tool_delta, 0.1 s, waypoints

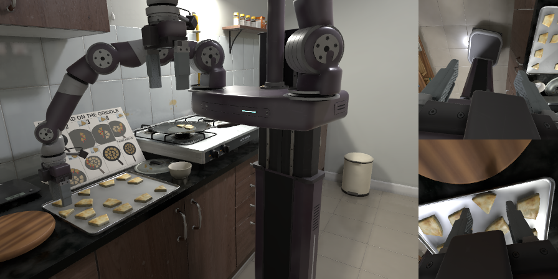R -488 404 825, 0 100 1, -79 -1 62, 57. L -92 39 630, 0 100 0, -68 0 74, 94. Base. Camera 464, -1 26 97, 100 4 0

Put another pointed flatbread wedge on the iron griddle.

R497496520500500500500 L499500500500500500500 B500500500
